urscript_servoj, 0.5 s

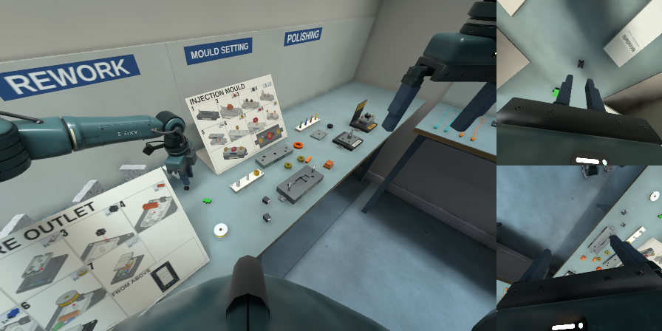R joints 133 61 -103 105 -63 108 -134, 384 -300 368, 0 0 -100, 0 100 0, 110. L joints 91 34 -110 77 -85 71 125, 544 208 63, 0 0 -100, 99 -12 0, 25. Torso joints 441. Base. Head 0 43. Camera 112 0 524, 73 0 -68, 0 -100 0
servoj([2.3169, 1.0683, -1.8031, 1.8406, -1.1077, 1.8815, -2.3372]) # right
rq_move(0) # right
servoj([1.5874, 0.5883, -1.9117, 1.3396, -1.4771, 1.2463, 2.1890]) # left
rq_move(197) # left
set_torso([0.441])
set_base([0.000, 0.000, 0.0000])
set_head([-0.0013, 0.7498])

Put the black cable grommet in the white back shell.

servoj([1.5530, 0.5947, -1.9523, 1.3023, -1.4796, 1.1877, 2.1627]) # left
set_base([0.000, 0.000, 0.0004])
